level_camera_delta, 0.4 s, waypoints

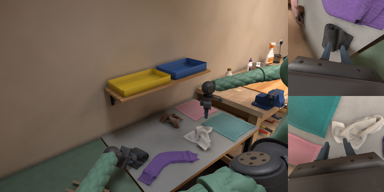R 392 723 1141, 0 100 0, -26 0 -97, 44. L -122 792 828, 37 70 61, -36 71 -60, 30. Camera 856, -3 43 90, 100 6 0

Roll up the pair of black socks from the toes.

R500500500 L507479511475500516517
